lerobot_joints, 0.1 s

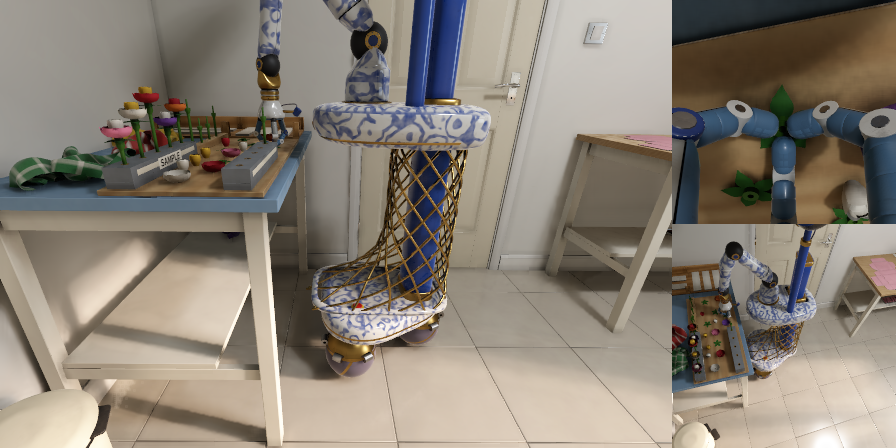R joints -7 36 -11 136 39 11 -90, 371 -18 819, 0 0 -100, 65 76 0, 10, tips 0 -13 133, 10 6 133, -12 7 133. Torso joints 573. Base. Camera 167 1120 1015, -1 -92 -39, -100 1 1
{"j1.pos": -7.1, "j2.pos": 36.4, "j3.pos": -11.3, "j4.pos": 135.6, "j5.pos": 39.2, "j6.pos": 10.7, "j7.pos": -90.4, "grip.pos": 7, "thumb_x.pos": 0.0, "thumb_y.pos": -13.3, "thumb_z.pos": 133.1, "index_x.pos": 9.9, "index_y.pos": 5.7, "index_z.pos": 133.3, "middle_x.pos": -12.0, "middle_y.pos": 6.7, "middle_z.pos": 133.2, "t1.pos": 572.8, "forward.pos": 0.0, "left.pos": 0.0, "turn_left.pos": 0.0}

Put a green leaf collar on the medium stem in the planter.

{"j1.pos": -10.1, "j2.pos": 34.2, "j3.pos": -14.2, "j4.pos": 136.2, "j5.pos": 38.0, "j6.pos": 13.0, "j7.pos": -88.6, "grip.pos": 0, "thumb_x.pos": 0.0, "thumb_y.pos": -10.0, "thumb_z.pos": 130.7, "index_x.pos": 4.8, "index_y.pos": 2.0, "index_z.pos": 129.0, "middle_x.pos": -7.0, "middle_y.pos": 3.9, "middle_z.pos": 129.4, "t1.pos": 572.8, "forward.pos": 0.0, "left.pos": 0.0, "turn_left.pos": 0.0}
